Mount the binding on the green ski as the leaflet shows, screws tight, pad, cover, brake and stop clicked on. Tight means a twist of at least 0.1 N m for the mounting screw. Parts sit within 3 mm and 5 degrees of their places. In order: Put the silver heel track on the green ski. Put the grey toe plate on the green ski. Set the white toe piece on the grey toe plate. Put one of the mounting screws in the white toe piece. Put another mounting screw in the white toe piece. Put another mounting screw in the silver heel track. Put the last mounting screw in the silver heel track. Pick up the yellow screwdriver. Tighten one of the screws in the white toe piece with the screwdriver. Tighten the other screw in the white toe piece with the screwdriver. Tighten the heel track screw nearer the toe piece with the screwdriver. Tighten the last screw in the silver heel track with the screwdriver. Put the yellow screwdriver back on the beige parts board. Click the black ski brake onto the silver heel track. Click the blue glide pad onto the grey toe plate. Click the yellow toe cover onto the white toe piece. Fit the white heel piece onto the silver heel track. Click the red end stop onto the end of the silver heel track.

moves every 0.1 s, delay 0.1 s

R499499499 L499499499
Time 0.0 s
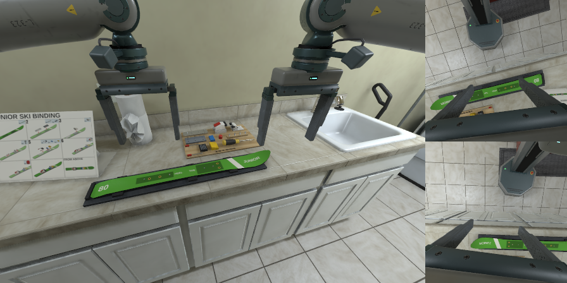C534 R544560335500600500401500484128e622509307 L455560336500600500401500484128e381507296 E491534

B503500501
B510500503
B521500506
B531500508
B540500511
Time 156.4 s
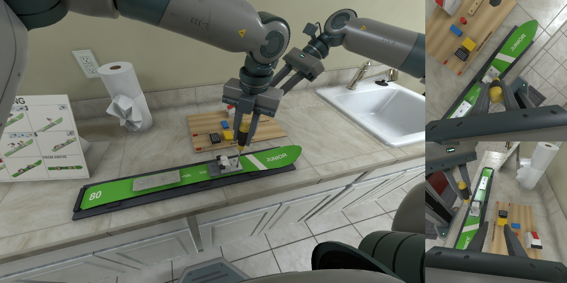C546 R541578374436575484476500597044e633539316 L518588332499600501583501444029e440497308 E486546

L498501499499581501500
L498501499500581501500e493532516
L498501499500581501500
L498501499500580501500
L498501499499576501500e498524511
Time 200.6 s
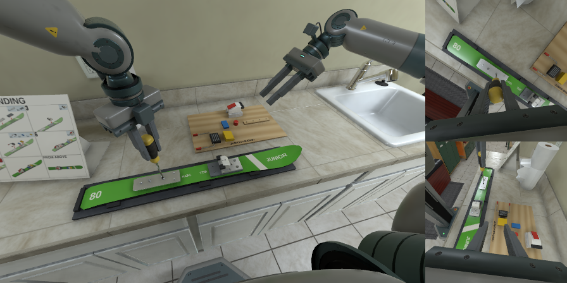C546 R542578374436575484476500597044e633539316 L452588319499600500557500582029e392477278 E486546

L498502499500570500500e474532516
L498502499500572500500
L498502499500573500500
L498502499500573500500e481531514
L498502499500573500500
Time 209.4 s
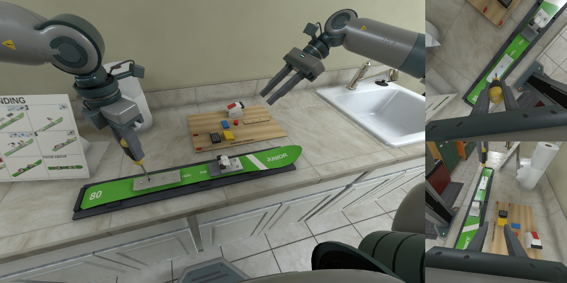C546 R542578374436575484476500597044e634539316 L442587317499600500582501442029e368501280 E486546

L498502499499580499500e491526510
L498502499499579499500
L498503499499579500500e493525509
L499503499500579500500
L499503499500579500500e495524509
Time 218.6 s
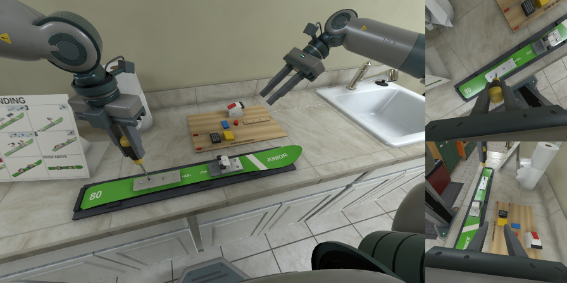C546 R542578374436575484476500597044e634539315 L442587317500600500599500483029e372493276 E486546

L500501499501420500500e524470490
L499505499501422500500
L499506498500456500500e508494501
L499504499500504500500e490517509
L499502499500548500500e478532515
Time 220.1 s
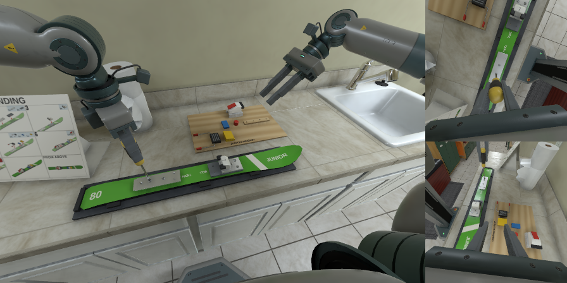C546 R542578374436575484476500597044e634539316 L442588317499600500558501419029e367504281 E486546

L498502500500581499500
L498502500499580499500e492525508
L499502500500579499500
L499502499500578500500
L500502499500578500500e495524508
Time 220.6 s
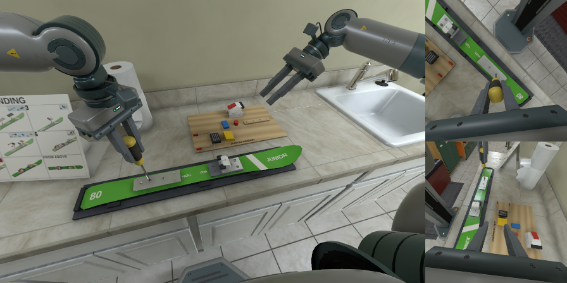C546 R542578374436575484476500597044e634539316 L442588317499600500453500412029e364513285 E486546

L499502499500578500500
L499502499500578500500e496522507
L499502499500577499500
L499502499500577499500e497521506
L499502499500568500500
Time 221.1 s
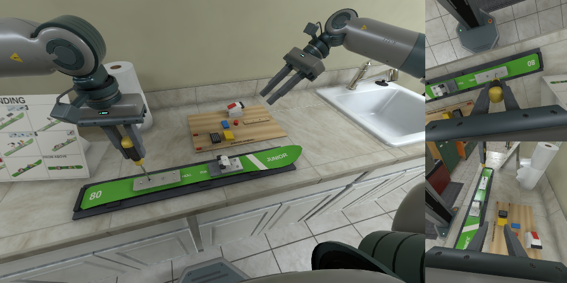C546 R542578374436575484476500597044e634539316 L442588317499600501400500499029e362522287 E486546

L499502499500547500500
hold
hold
hold
hold
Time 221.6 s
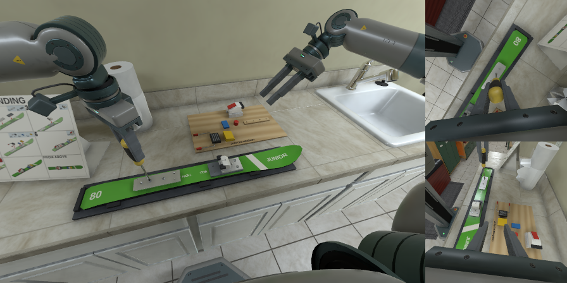C546 R542578374436575484476500597044e634539316 L442588317500600501418499557029e362526289 E486546

L499499499500502499500
L499497499500498499500
L499495499500478499500
L499494499500454499500e500488495
L499495499500435500500e501482494
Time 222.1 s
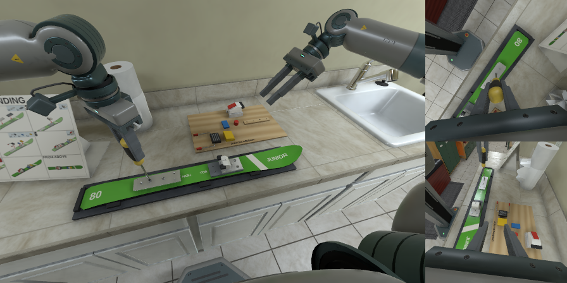C546 R542578374436575484476500597044e634539315 L442587317500600500412500548029e362526288 E486546

L498497498500427500500e502480493
L499498498500425500500
L498499499500424500500e503481493
L499499499500424500500
L499499499500424500500e504479493
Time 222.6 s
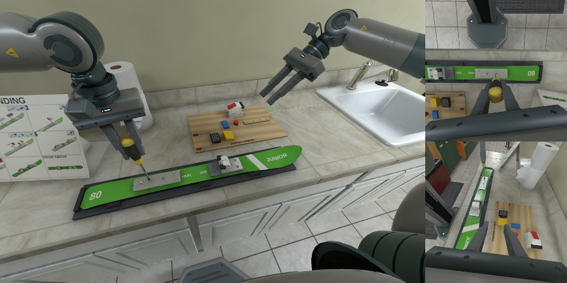C546 R542578374436575484476500597044e634539315 L442587317500600500413500451029e363518286 E486546

L499499498501423500500
L499499498501422500500e505478492
L499499498501421500500
L499499498500421499500e508477491
L500499498500420499500
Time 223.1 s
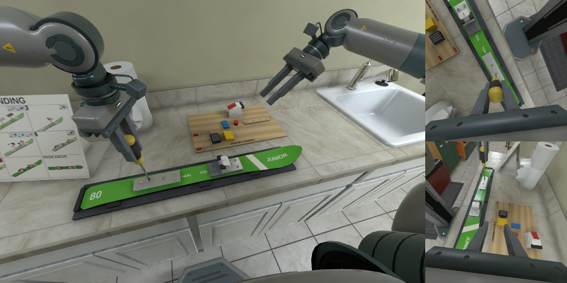C546 R542578374436575484476500597044e634539315 L442587317499600500503500400029e365509283 E486546

L499499498500420500500
L499499498500420500500e511476492
L499499498500420500500
L500498499501420500500
L500498498501420500500e516473490
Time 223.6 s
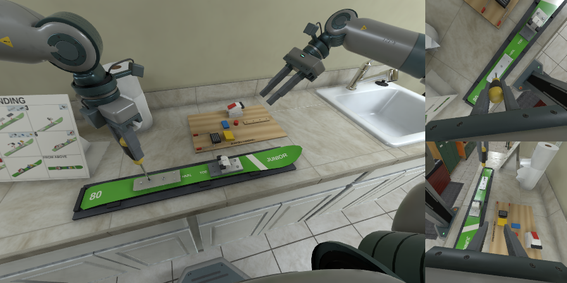C546 R542578374436575484476500597044e634539315 L442587317500600499591500460029e368499279 E486546

L500499499501420500500
L500499499500420500500e520470489
L500501499500420500500
L499505499500421500500
L499506499500451500500
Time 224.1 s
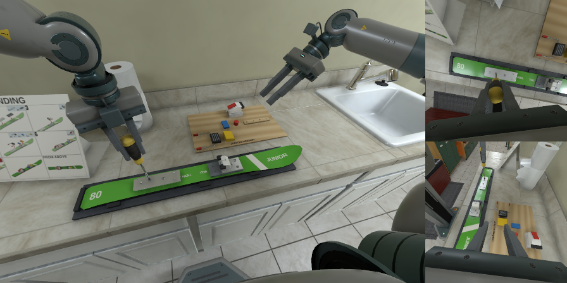C546 R542578374436575484476500597044e634539315 L442587317500600500576500565029e375487274 E486546

L499505498500499500500
L499502499500544500500e488519510
L499502498500569500500
L498502499500578500500
L498502499500580499500e481532513
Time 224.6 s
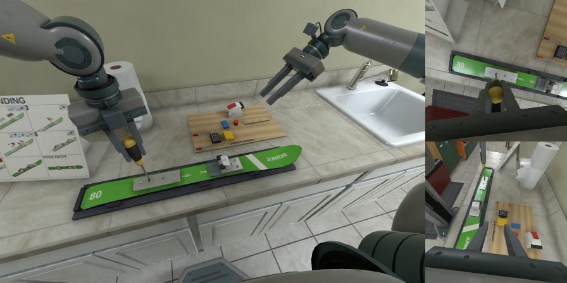C546 R542578374436575484476500597044e634539316 L442588317499600500586501550029e376487275 E486546

L498502499500581499500
L498502499500581500500
L499502499500581500500e486531513
L498502499500581500500
L498502499500581500500e488528510
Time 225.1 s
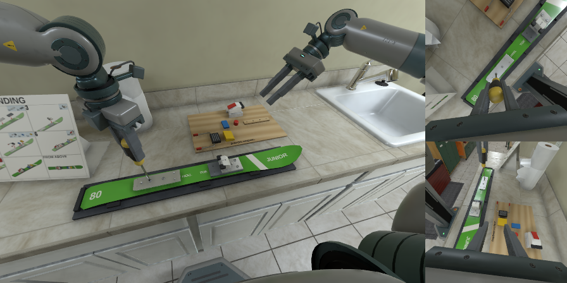C546 R542578374436575484476500597044e634539316 L442588317499600500583501445029e369499279 E486546

L498502499500582499500
L499502500500582500500e490527510
L499502500500582500500
L499502500500580500500e494525510
L499502500500579500500
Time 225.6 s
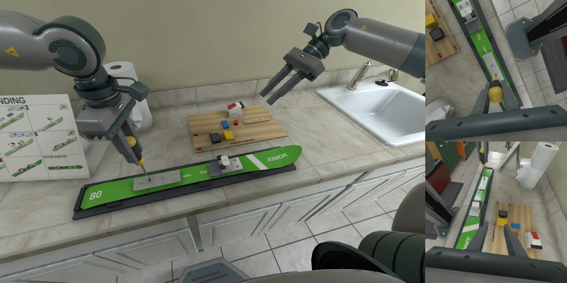C546 R542578374436575484476500597044e634539316 L442588317499600501486500401029e365509283 E486546

L499502500500578500500e494524508
L499502499500578500500
L499502499500578500500e495523507
L499502499500577500500
L499502499499577500500e496522507
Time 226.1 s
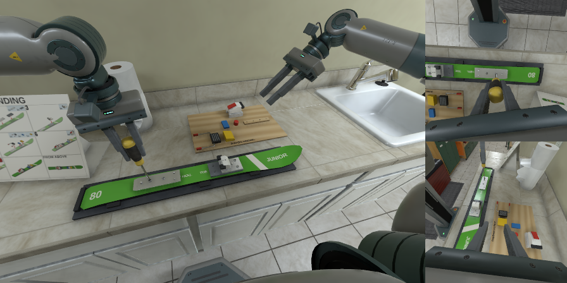C546 R542578374436575484476500597044e634539316 L442588317499600501406500466029e363517286 E486546

L499502499500577500500
L499502499500570500500
L499502499500549499500e498515504
hold
L499502499500510499500
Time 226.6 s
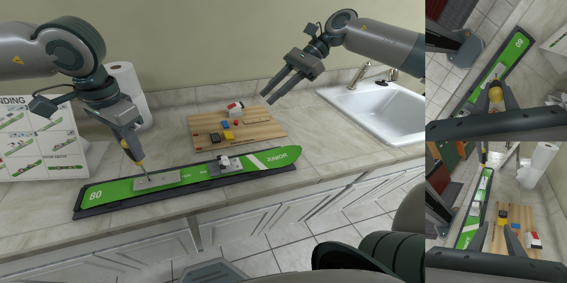C546 R542578374436575484476500597044e634539315 L442588317500600501415500553029e362525289 E486546

hold
L499502499500502500500
hold
hold
L499499499
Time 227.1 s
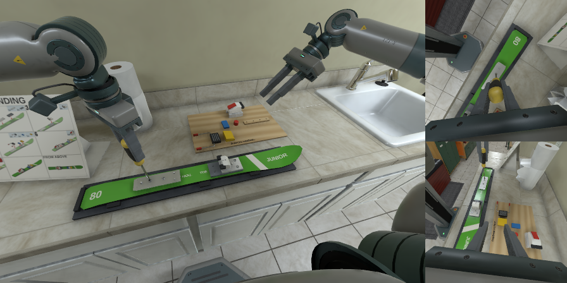C546 R542578374436575484476500597044e634539316 L442588317500600500418499557029e362525289 E486546

L499497499500497499500
L499495499500478499500
L498494499500455499500e501488495
L499495498501436500500e501483494
L499497498500427500500e502480493
L499498498500424500500
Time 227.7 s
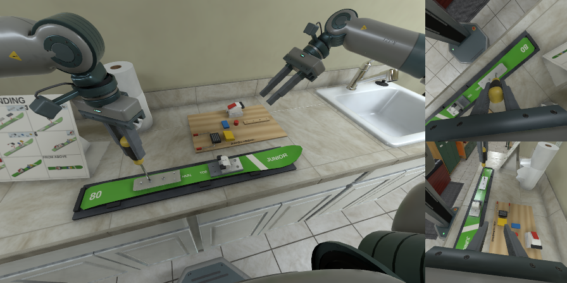C546 R542578374436575484476500597044e634539315 L442587317500600500405500532029e362522287 E486546

L499499499500424499500
L498499499500424500500e504481493
L498499498500424500500
L499499498500423500500e506477492
L499499498501422500500
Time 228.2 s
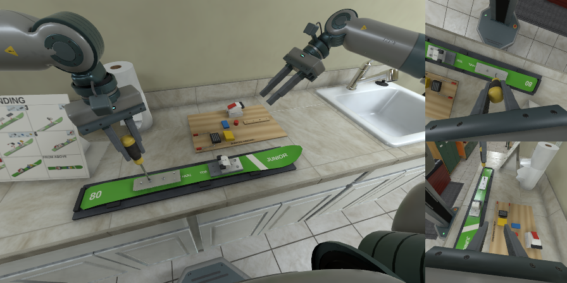C546 R542578374436575484476500597044e634539315 L442587317500600500433500426029e364514284 E486546

L500499498501421500500e507477492
L499499498501420500500
L499499498500420500500e509476492
L499499498500420500500
L500499499500420500500e511474491
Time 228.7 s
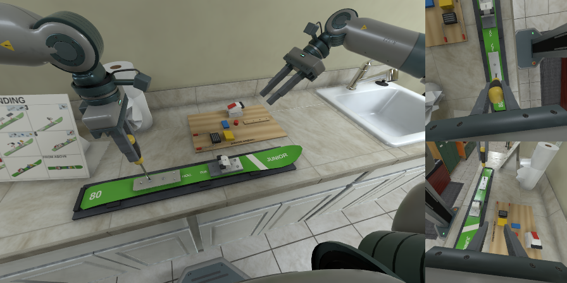C546 R542578374436575484476500597044e634539315 L442587317499600500536500407029e366504281 E486546

L500499498501420500500
L500499499501420500500e514473490
L500498498501420500500
L499498499500420500500e518471490
L499499499500420500500
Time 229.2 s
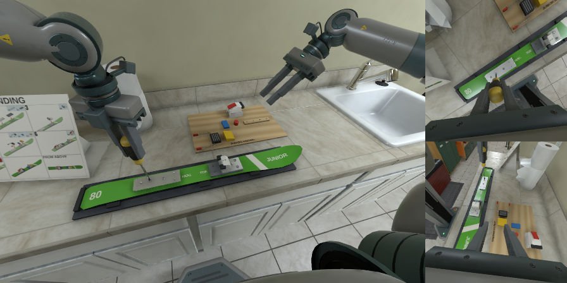C546 R542578374436575484476500597044e634539315 L442587317500600500598500481029e372493277 E486546

L499501499500420500500
L500505499500421500500e526472491
L499506498500451500500e509493500
L499504499501499500500e492514508
L499502498500544500500e478531514
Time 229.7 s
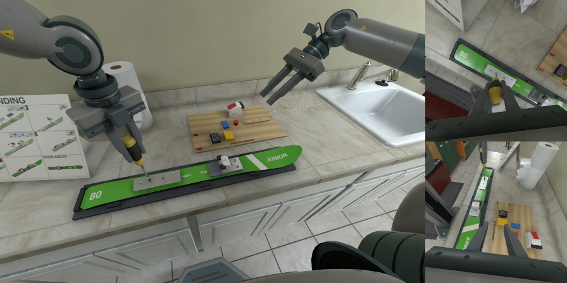C546 R542578374436575484476500597044e634539316 L442588317500600500555500583029e380482273 E486546

L498502499500569500500
L498502499499578499500
L498502499500580499500e481534514
L498502499500581500500
L498502499500581500500e486529512
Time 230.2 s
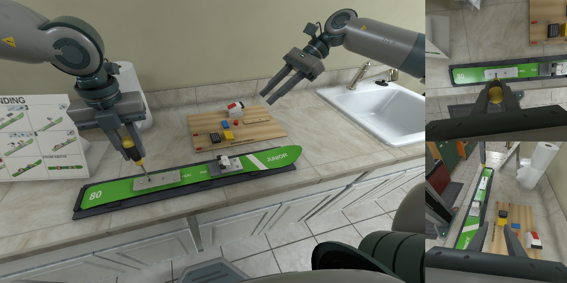C546 R542578374436575484476500597044e634539316 L442588317500600499595501530029e372494278 E486546

L498502499500582500500
L498502499500582499500e488529510
L498502499500581499500
L498502499500581499500
L499502500500581500500e491527510
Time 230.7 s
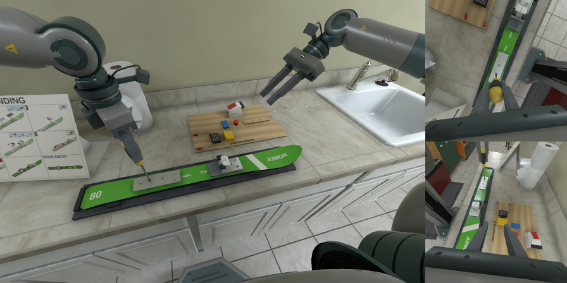C546 R542578374436575484476500597044e634539316 L442588317499600500560500420029e367504281 E486546

L499502500500581500500
L499502500500581500500e494524509
L499502500500580500500
L499502499500579499500e494524507
L499502499500577499500
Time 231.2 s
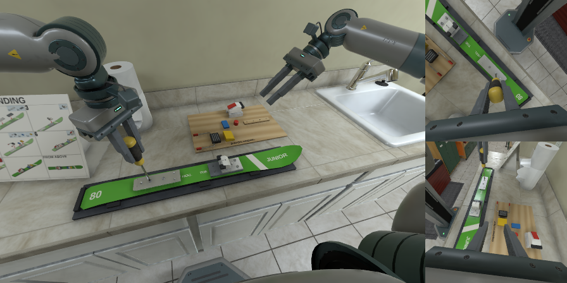C546 R542578374436575484476500597044e634539316 L442588317499600500455500411029e364514285 E486546

L499502499500577499500
L500502499500577500500e497523508
L500502499500578500500
L500502499500578500500e498521507
L499502499500570500500
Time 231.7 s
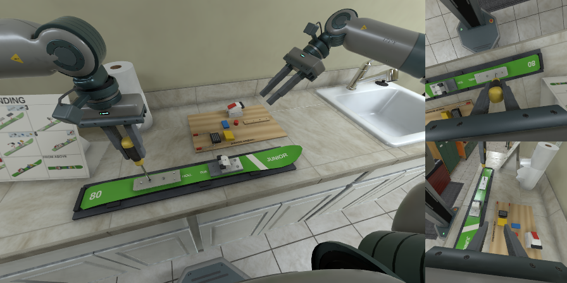C546 R542578374436575484476500597044e634539316 L442588317499600501400499497029e363522288 E486546

L499502499500549499500
hold
hold
hold
hold
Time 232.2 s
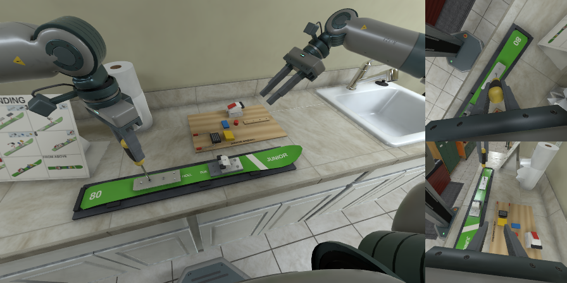C546 R542578374436575484476500597044e634539316 L442588317500600501418500557029e362526289 E486546

L499499499500502500500
L499497499500498500500
L499495499500478499500e500493497
L499494499500454499500e500486495
L498495499500435499500e501481493
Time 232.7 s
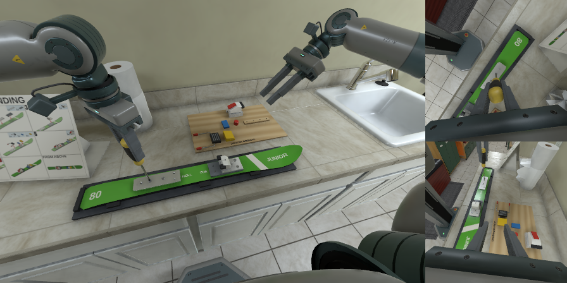C546 R542578374436575484476500597044e634539315 L442587317500600500412500548029e362526289 E486546

L498497498500427500500e502481494
L498498498500425500500
L499499498500424500500e504481494
L499499499500424500500
L499499499500424500500e504479493
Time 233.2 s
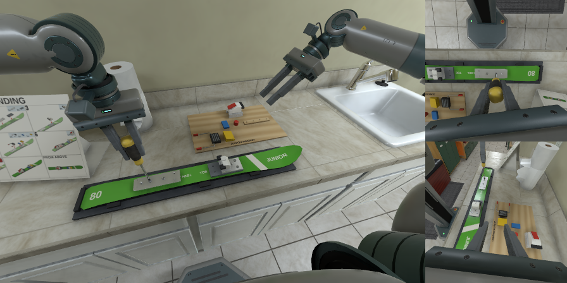C546 R542578374436575484476500597044e634539315 L442587317500600500413500451029e363518286 E486546

L499499498501423500500
L499499498501422500500e505479492
L499499498501421500500
L499499498500421499500e507478491
L500499498500420499500
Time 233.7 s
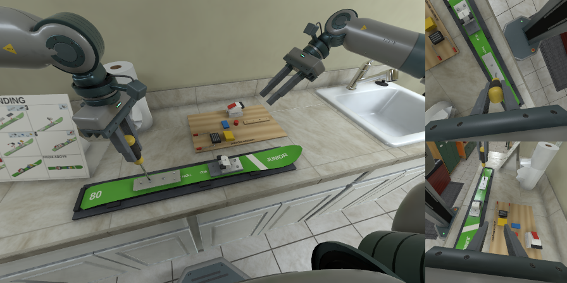C546 R542578374436575484476500597044e634539315 L442587317499600500503500400029e365509283 E486546

L500499498500420500500
L500499498501420500500e511475492
L499499498501420500500
L499499498501420500500e513473490
L499499499500420500500
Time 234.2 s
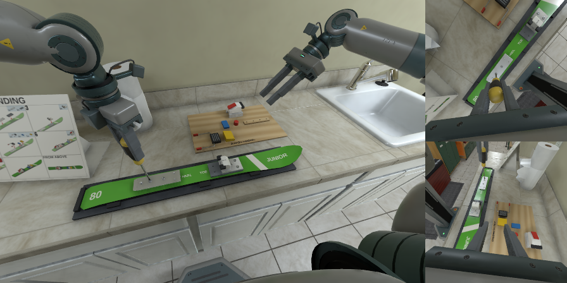C546 R542578374436575484476500597044e634539315 L442587317500600500591500460029e368500279 E486546

L500499499500420500500e518472490
L500498499500420500500
L500501499500420500500e522470490
L500504499500420500500
L499506499500451500500
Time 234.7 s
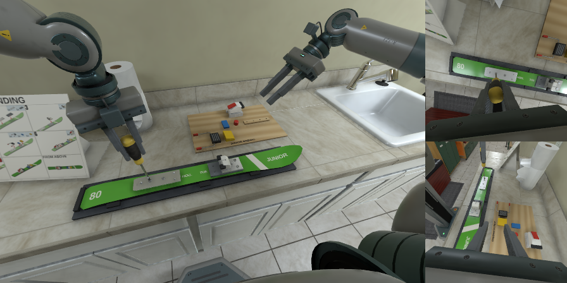C546 R542578374436575484476500597044e634539315 L442587317500600499583500556029e375488275 E486546

L499504499501499500500
L499502498500544500500
L498502498500569500500e480529513
L498502499500578499500
L498502499500581499500e481532513
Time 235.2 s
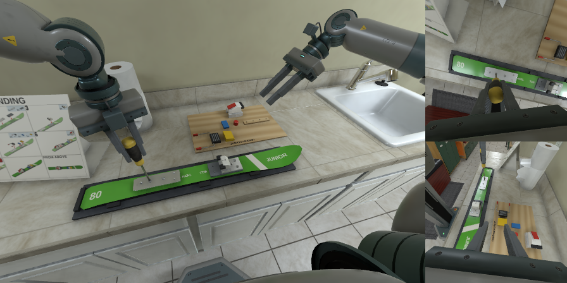C546 R542578374436575484476500597044e634539316 L442588317499600500586501550029e375488275 E486546

L498502499500581500500
L498502499500581500500
L499502499500581500500e486530512
L498502499500581500500
L498502499500582499500e489529510
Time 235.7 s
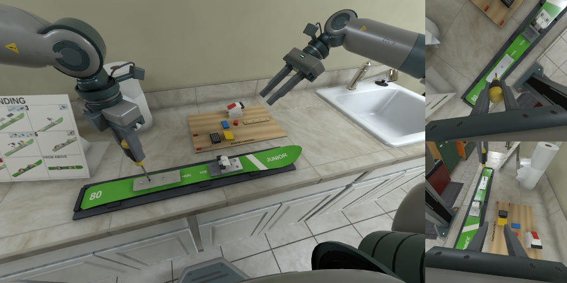C546 R542578374436575484476500597044e634539316 L442588317499600500583501445029e369500280 E486546

L498502500500582499500
L499502500500582499500e491527509
L499502500500581500500
L499502499500580500500
L499502499500579500500e494525509
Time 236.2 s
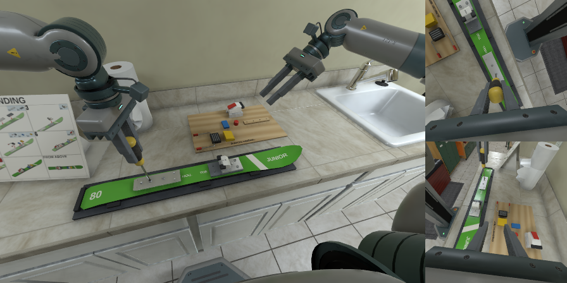C546 R542578374436575484476500597044e634539316 L442588317499600500486500401029e365509283 E486546

L499502499500578499500
L499502499500578499500e494523506
L499502499500578499500
L500502499500578500500
L500502499500577500500e497523508
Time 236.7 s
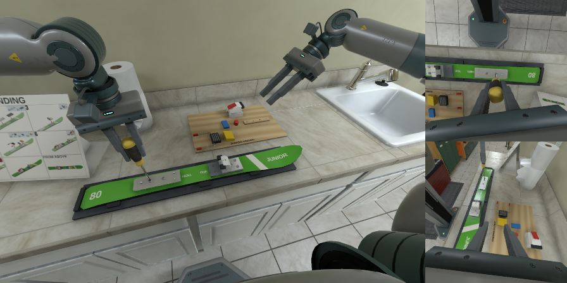C546 R542578374436575484476500597044e634539316 L442588317500600501406500466029e363517286 E486546

L500502499500577500500
L499502499499570500500
L499502499500549499500
Le498509501
L499502499500510499500
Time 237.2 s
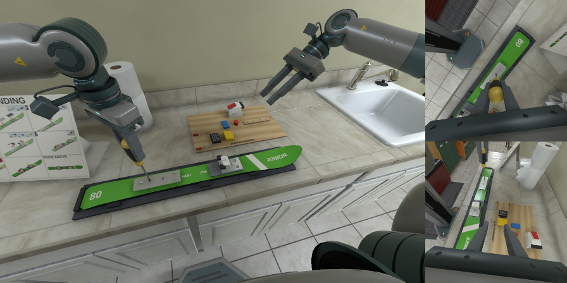C546 R542578374436575484476500597044e634539315 L442588317500600501415499553029e362525289 E486546

hold
hold
L499499499
L499497499500498499500
L498495499500478499500
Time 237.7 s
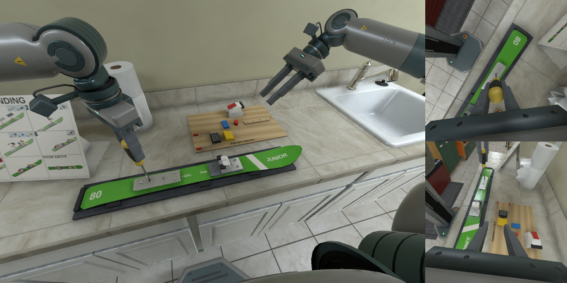C546 R542578374436575484476500597044e634539316 L442588317500600501418499557029e362525289 E486546

L499494499500455499500e500488495
L499495498500435500500e502482494
L499497498500427500500e503480494
L499498498500425500500
L499499499500424500500e503481494
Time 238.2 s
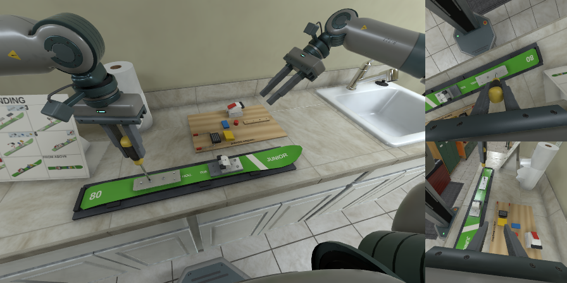C546 R542578374436575484476500597044e634539315 L442587317500600500400500491029e363520287 E486546

L498499499500424500500
L498499499500424500500e504480493
L499499498501423500500
L499499498501422500500e506478492
L500499498501421500500
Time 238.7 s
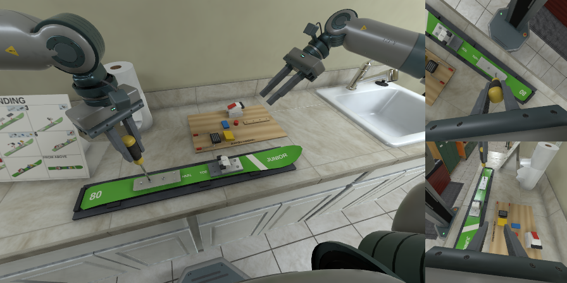C546 R542578374436575484476500597044e634539315 L442587317499600500460500408029e364512284 E486546

L499498498501420499500e508477491
L499499498500420499500
L499499498500420499500e510475491
L500499498500420500500
L500499498500420500500
